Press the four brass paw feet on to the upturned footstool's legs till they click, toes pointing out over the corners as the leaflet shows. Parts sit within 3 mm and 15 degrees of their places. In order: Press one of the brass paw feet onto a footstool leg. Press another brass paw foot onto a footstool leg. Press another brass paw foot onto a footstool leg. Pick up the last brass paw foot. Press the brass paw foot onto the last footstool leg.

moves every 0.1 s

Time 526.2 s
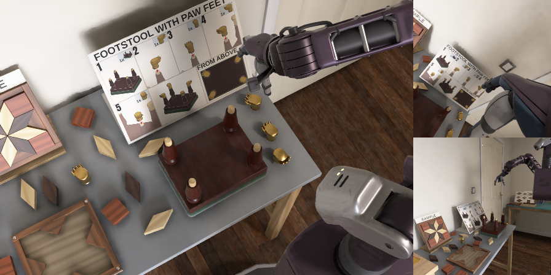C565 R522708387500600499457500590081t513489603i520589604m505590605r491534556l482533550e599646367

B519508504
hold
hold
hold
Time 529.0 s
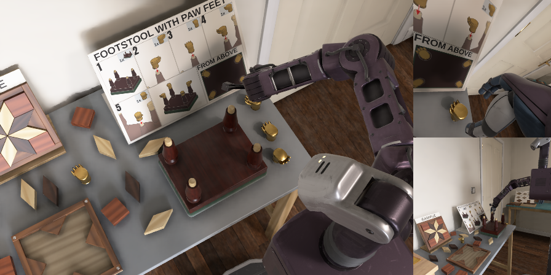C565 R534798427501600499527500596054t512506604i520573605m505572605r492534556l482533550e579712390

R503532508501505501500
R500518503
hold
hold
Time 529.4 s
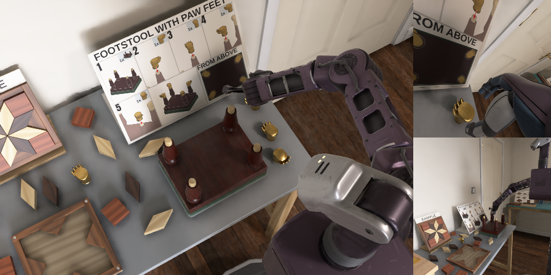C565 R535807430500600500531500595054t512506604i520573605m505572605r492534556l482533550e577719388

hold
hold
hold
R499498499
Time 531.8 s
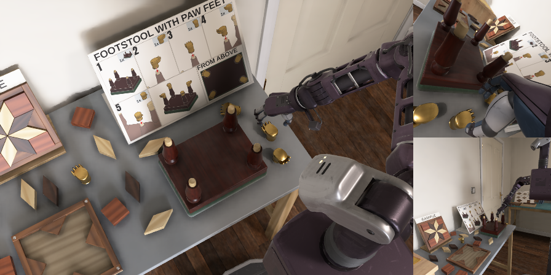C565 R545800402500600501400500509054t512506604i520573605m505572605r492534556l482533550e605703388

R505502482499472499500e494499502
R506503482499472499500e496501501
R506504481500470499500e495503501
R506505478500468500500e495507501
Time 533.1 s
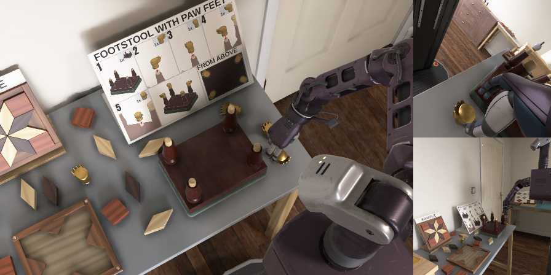C565 R550807387500600500425500433054t512506604i520573605m505572605r492534556l482533550e602710388

R499519499t501510500i500496500m500496499r500500498l501500499e497521497
R499523499t500506500i500495500m500495500r501500500l501500500e500526494
R500519500500500500500t500505500i500495500m500495500r500500501e501523494
R500513499t500503500i500495500m500496500r500500501e500515496
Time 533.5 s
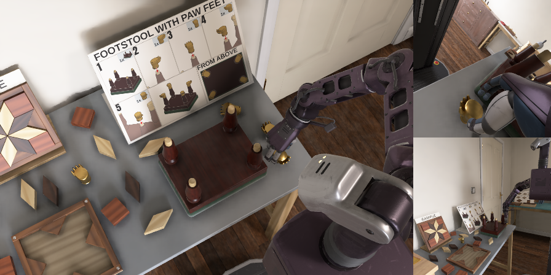C565 R550815387500600500425500433042t513513604i520568605m505568605r492534555l482533550e601718387

R500508499t500503500i500495500m500495500e499509498
R499503499t500503500i500495500m500495500e500504499
Rt500503500i500495500m500496500e500502500
Rt500503500i500495500m500496500
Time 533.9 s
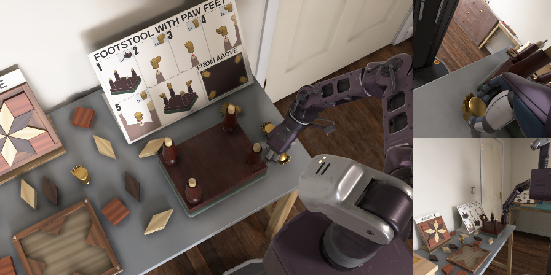C565 R550817387500600500426500433033t513516604i520562605m505562605r492534556l482533550e601720386

Rt500503500i500495500m500496500
Rt500499500i500495500m500496500
Ri499500500m500496500
Rt500504500i500498500m500499500
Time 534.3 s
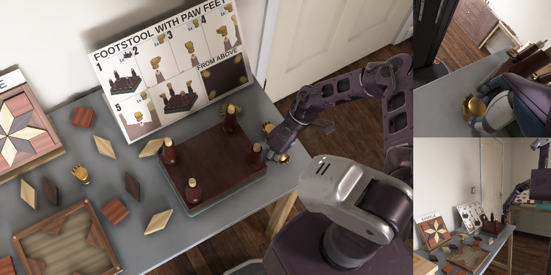C565 R550817386500600500426500433031t513515604i520558606m505558605r492534556l482533550e601720386

Rt501513498i499495499m500497499r500500498l500500499
Rt502520496i499491498m500494498l500500498
R500491499500498500500t502520495i499490497m500492497r500500497e504495500
R499474499500495500500t502520495i499488497m500490497l500500498e511485501
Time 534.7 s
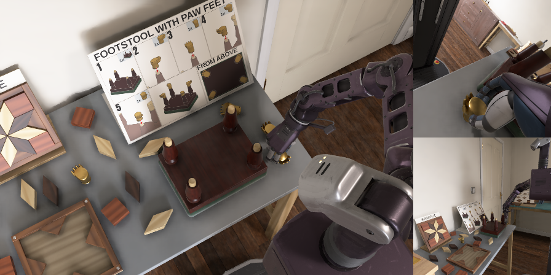C565 R550816386500600500426500433027t513519604i520558606m505559605r492534554l482533548e601720386

R498456499500491500500r500500498l500500498e516475502
R497445497500487500500r500500498e514470503
R495441496500484499500r500500498l501500498e511471502
R491441494500482499500
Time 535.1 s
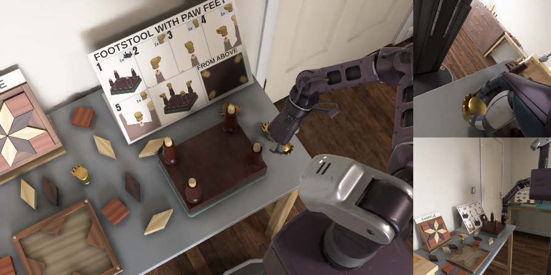C565 R549797386500600500438500422027t513518605i520557606m506558605r492534551l482533546e607709387

R486442492500481499500r500500498l500501498
R480444488500480500500
R474449485499481500500
R469454482499483500500t502521494r500501498l500500498
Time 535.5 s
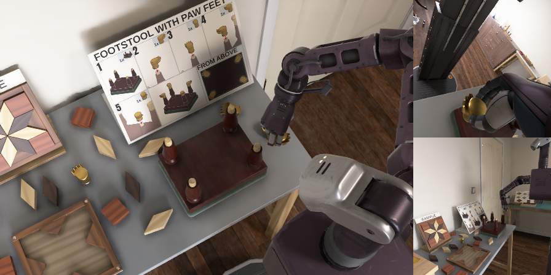C565 R542775382500600500460500408027t513518605i520557605m506558605r492533549l482534545e603698389

R470467483500487499500
R475484486500491499500
R484496490500495500500
R492500495r499501499l500501500
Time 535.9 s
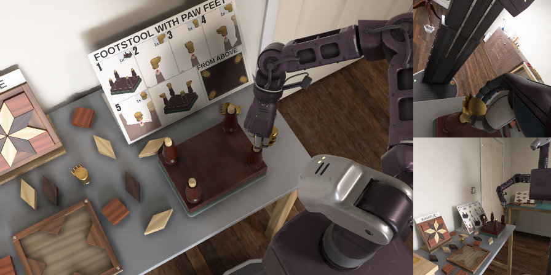C565 R533767377501600500473501404027t513518604i520557606m506558605r492534548l482534543e594694391

hold
hold
hold
hold
hold
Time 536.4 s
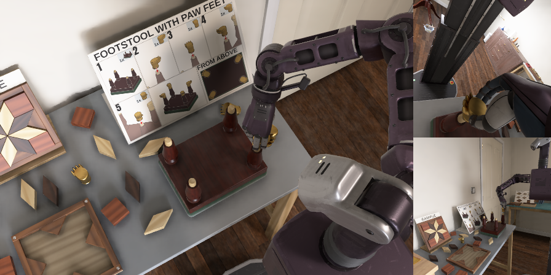C565 R532767377500600500473500404027t513518604i520557606m506558605r491535547l482535543e594694391

R500504499500501500500
R500508500500502500500
R500510500500502500500
R499508499
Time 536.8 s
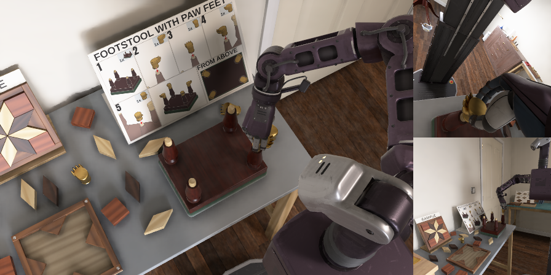C565 R532770377500600500471500404027t513518604i520557606m506558605r491535547l482535543e594696391

R499509499
R499509499
R500507499
hold
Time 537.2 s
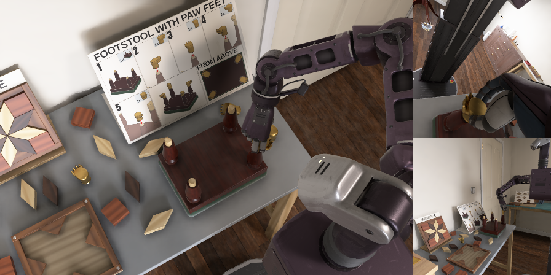C565 R532773377500600500471500404027t513518604i520558606m506558605r491535547l482535543e593698391

hold
hold
R499502498t504528490i498485495m499486494r500501500
R499505498t504531489i498484495m499485494
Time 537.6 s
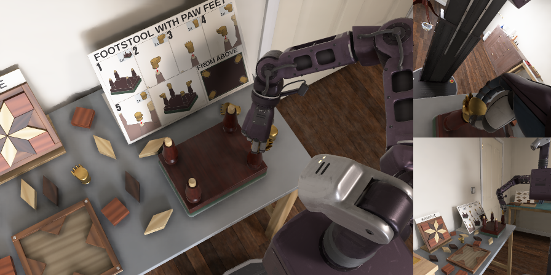C565 R532774377500600500471500404026t513519604i520557605m506558605r491536547l482535543e593698391

R499509499t504532488i498482494m499484493
R500509499
R500509498
R500511499
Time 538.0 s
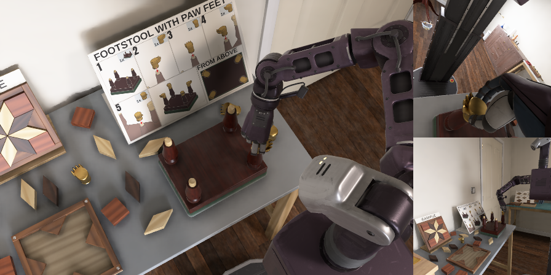C565 R532776377500600500471500404026t513518605i521556605m506557604r491536547l482535543e592699391

R500513499i497484495
R500513500
hold
hold
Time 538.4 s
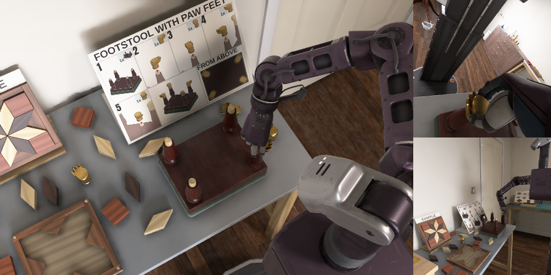C565 R532779377500600500471500404023t514520604i521554605m506556604r491536547l482535543e592701391

hold
R500503499t502529489m499486495
R500502499t501528490i497487496m499487496
R500498499t501527491i498488496m499488496
R499495499t501526491
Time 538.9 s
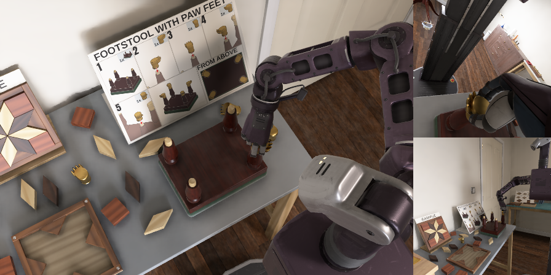C565 R532778377500600500471500404023t513519604i520555605m505556604r491536547l482535543e592701391

R499495499i498488496
Rt502525492
hold
R499496498t501525492i498488496
hold
R499497498t500513497i499494498m500494498
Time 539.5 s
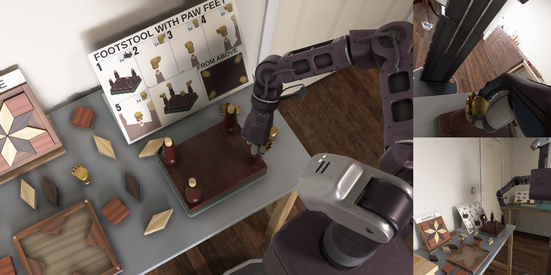C565 R532778377500600500471500404024t513519605i520555605m505557604r491536547l482535543e592701391

R500499499t501500500i501500500m500500501
R500500499t500498500i500502500m500502500
Rt500496500i500504500m500504500
Rt500491500i500511500m500511500r500500501l500500501
Rt500486499i500517500m500516500r500499504l500500503
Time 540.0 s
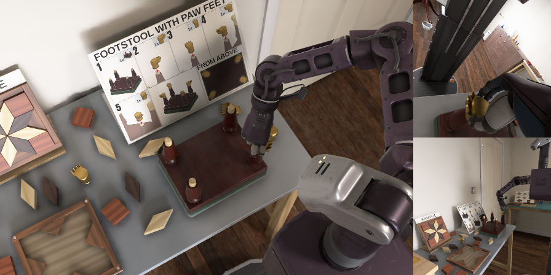C565 R532778377500600500471500404034t513514605i520560605m505561605r491536547l482535543e592701391

R501492501500501499500t500490500i500513500m500511500r500499503l500499503
R502476504500503499500t500496500r500498505l501498505
R507471515500507500500r500499504l501498503
R514478530500511500500r500499504e520487496
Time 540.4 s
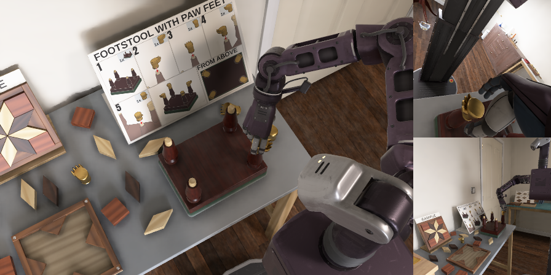C565 R534771380501600500467500406055t513505605i520572605m505572605r491534553l482533548e595697391

R520495541500514500500r500500502l500500501e519496496
R521508545500515500500l500500502
R519522540500516500500r500500501
R516534533500517500500
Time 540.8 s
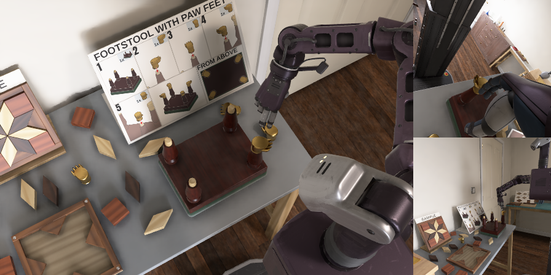C565 R542773396500600499448499414054t513506605i520573605m505572605r491534555l482533550e601698390

R512543524501517500500
R508549516501517499500
R504552509501516499500
R502551504501515500500
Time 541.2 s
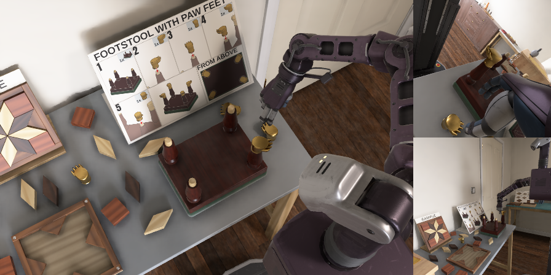C565 R545791404501600499430500428054t513506605i520573605m505572605r491534555l482533550e600710389

R500546501501511500500
R499536499501507500500
R499525498501504500500
hold
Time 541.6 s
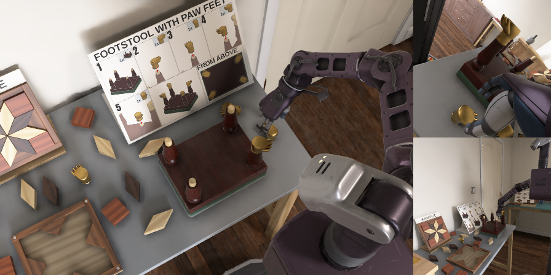C565 R546806405501600499422500437054t513506605i520573605m505572605r491534555l482533550e597720387

hold
hold
hold
R499510499t500503500i500497500m501497500
R499519499t500504500i500498500m500498500
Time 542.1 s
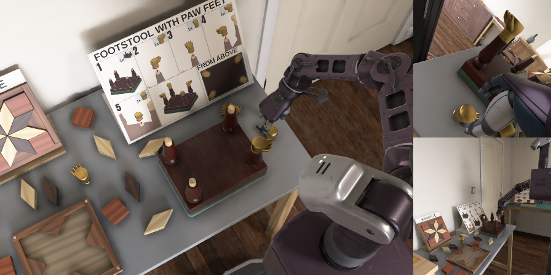C565 R546808405500600500422500437053t513506605i520572605m505572605r491534555l482533550e597721387

R499523499500501501500i500496500m500496500
R499518499t500504500i500495500m500495500
R499513499t500504500
R499508499t500504500i500495500m500495500
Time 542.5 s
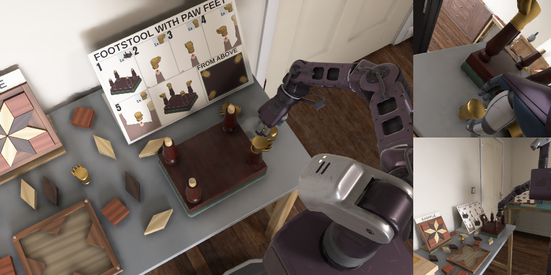C565 R546816405500600500422499438043t513511605i520567605m505567605r491534555l482533550e593728385

R499504499t499504500i500495500m500495500
Rt499504500i500495500m500495500
Rt500504500i500495500m500495500
Rt500505500i500495500m500495500
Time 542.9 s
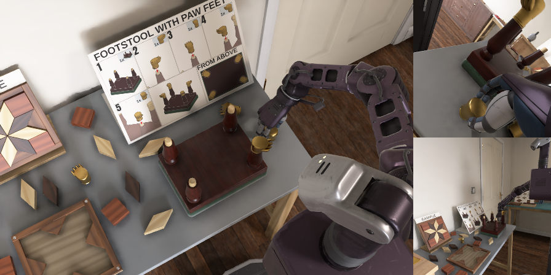C565 R545817405500600500422499438033t512515605i520561605m505561605r491534555l482533550e593729384

Rt500505500i500495500m500495500
Rt500500499i500494500m500501500
Rt500504499i500498499m500498499
Rt501512497i499496498m500495498r500500498l500500499
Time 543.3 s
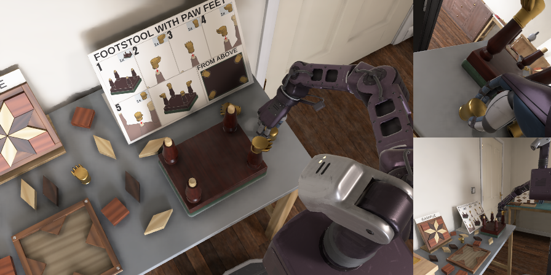C565 R545817405500600500422500438030t512516604i520557606m505560605r491534555l482533550e593729384

Rt502520495i499493497m500491497l501500498
Rt502522495i499491498m500491497r500500497
Rt502520495l501500498e505506497
Rr500500498l501500498e508512494
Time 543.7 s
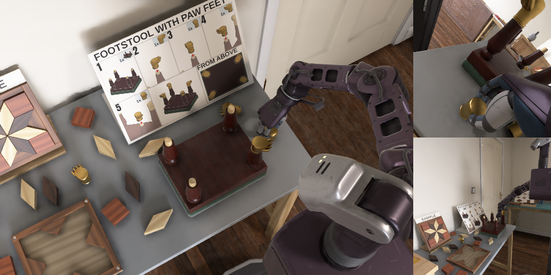C565 R545817405500600500422499438027t513519604i520558605m506559605r492534553l483533548e593729384

Ri498490497m499490497r500500498e509515492
Rr500500498l500500498e507515491
Re506515491
Rm500491497r500500498l500500498e505515490
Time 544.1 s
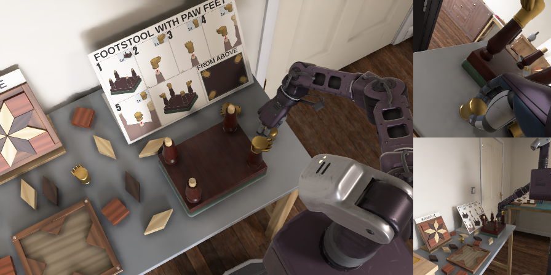C565 R545817405500600500422499438027t513519604i519558605m505558605r492534551l482533546e596735381

Re504515490
Re502516489
R499499499t501519495r500501498l500501499e501516489
Re499516489
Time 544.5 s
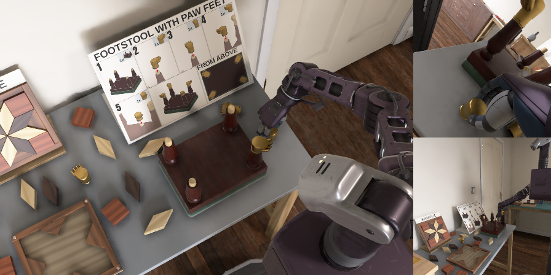C565 R546817405500600500422499438027t513519604i519558605m505558605r492534549l482533545e597741377

R499497499e501514490
R499484499500503500500e512503495
R498469499500508500500r500501499l500501499
R494456499501515500500
